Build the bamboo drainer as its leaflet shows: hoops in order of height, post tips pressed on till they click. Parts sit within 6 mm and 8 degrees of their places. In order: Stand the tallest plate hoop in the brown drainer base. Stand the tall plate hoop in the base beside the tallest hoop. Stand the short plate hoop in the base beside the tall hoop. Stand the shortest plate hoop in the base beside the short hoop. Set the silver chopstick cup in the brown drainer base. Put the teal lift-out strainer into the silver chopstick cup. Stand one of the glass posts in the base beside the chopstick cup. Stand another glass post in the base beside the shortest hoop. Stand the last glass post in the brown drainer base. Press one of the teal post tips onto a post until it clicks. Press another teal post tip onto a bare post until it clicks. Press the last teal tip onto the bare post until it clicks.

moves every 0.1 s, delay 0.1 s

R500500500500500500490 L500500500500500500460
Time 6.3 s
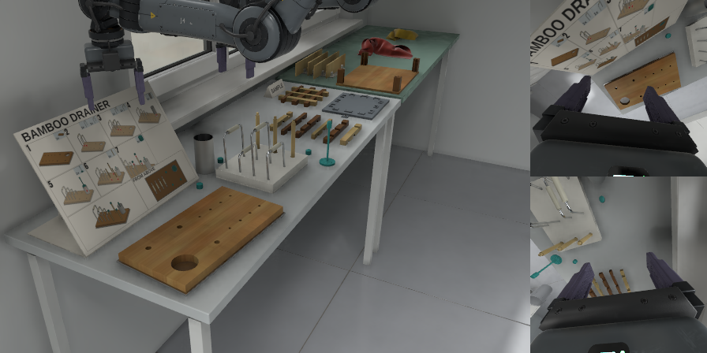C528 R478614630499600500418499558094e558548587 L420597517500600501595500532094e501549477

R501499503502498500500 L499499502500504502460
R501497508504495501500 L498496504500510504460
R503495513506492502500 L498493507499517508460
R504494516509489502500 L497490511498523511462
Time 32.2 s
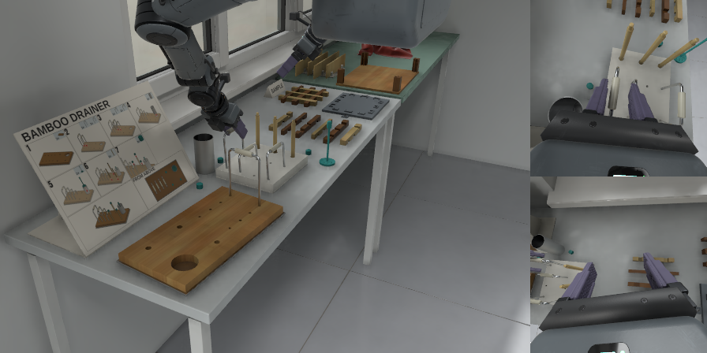C528 R515616647438577518528500596084e613513620 L480644588533576556586500449038e456544488

hold
L500500500
hold
hold
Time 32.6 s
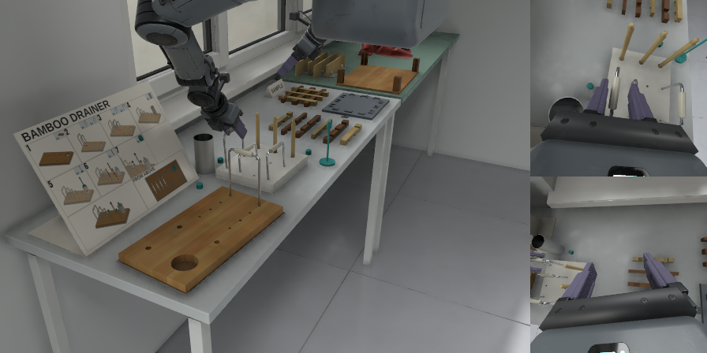C528 R515616647438577518528500596084e613513620 L480644588533576556586500449030e456544488

hold
hold
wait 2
L500488500
L500476500
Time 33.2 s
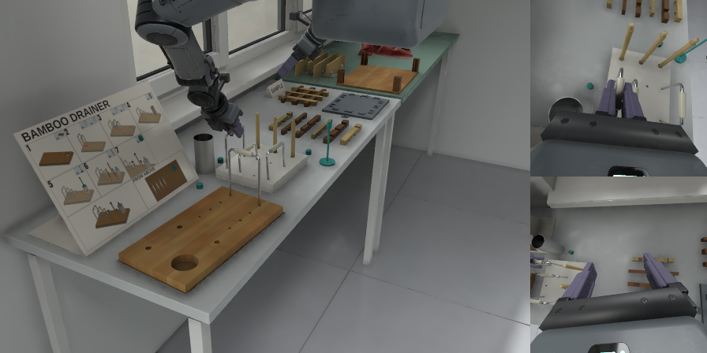C528 R515616647438577518528500596084e613513620 L480644588533576556586500449016e456544488

L498470499
L497470496500499500500
L491478490500494500500
L486487485500489500500
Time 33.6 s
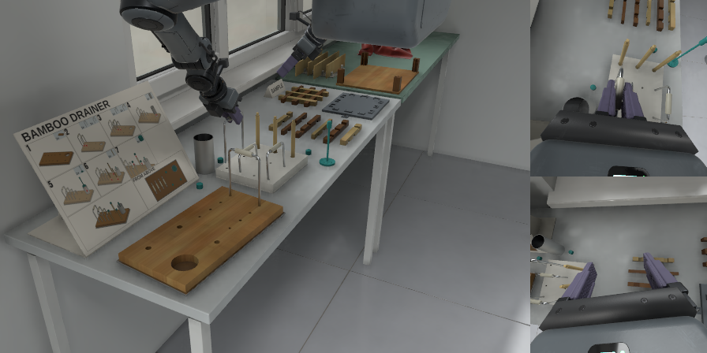C528 R515616647438577518528500596084e613513620 L480632587532576556587500450016e450536486

L481495479500485499500
L478500475500482499500
L476502473500482500500
L477502474500482500500
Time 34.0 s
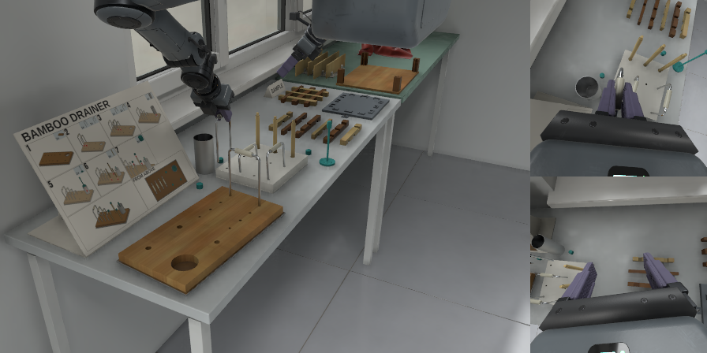C528 R515616647438577518528500596084e613513620 L472629578519576562596500470016e442534474

L479501474500482500500
L481501474500482500500
L484502474500482500500
L489502474500482500500e495503480
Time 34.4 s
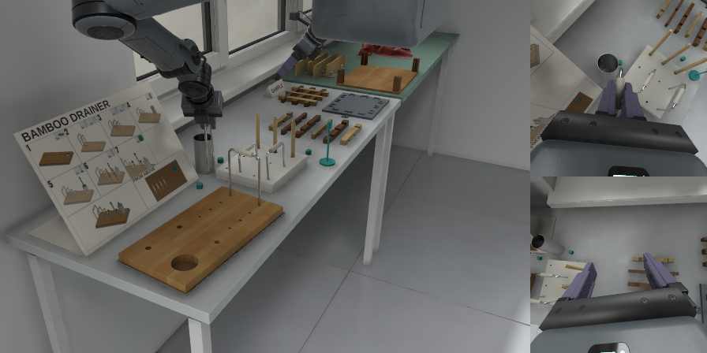C528 R515616647438577518528500596084e613513620 L462629566501576565600500498016e437536461

L494502473500482500500
L497501474500482501500
L502501474500482501500
L507502474500482500500
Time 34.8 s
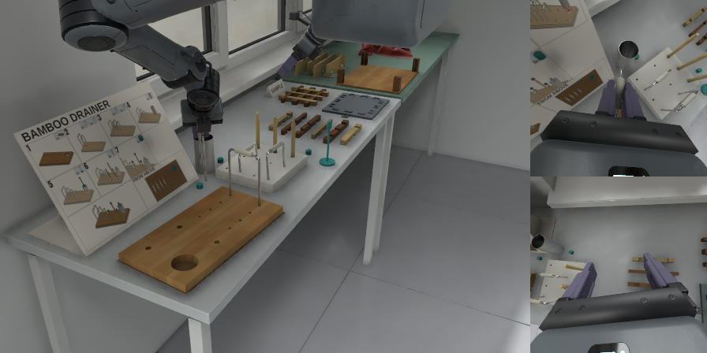C528 R515616647438577518528500596084e613513620 L459630554483576563597500526016e435538452

L511502474500482500500
L514502474500482500500
L518502475500482500500
L521501475500482500500
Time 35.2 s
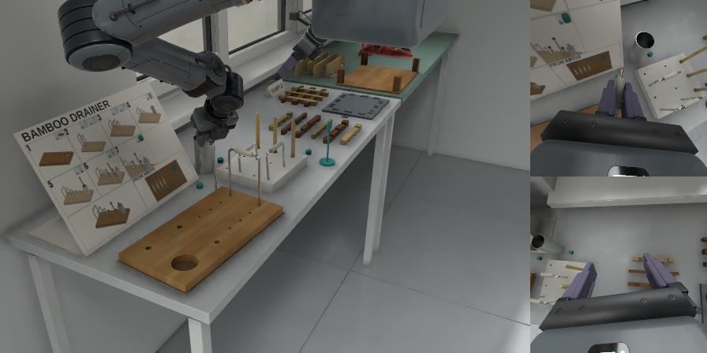C528 R515616647438577518528500596084e613513620 L463630542467576556586500552016e437545447

L523502474500482500500
L522502474500482500500
L520504477500483500500
L517506480500485500500
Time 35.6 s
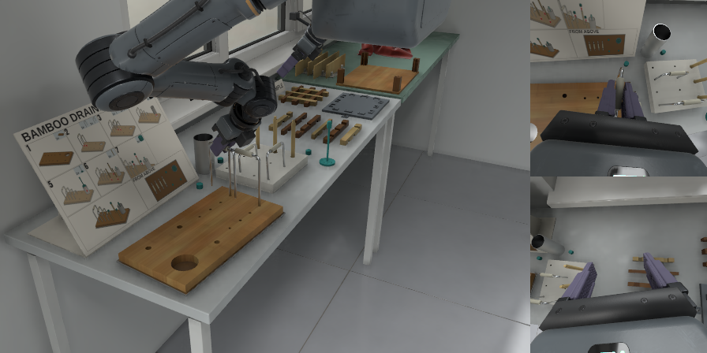C528 R515616647438577518528500596084e613513620 L473631531453576544568499573016e445560442

L511511487500490501500
L506514494
L501509498
hold
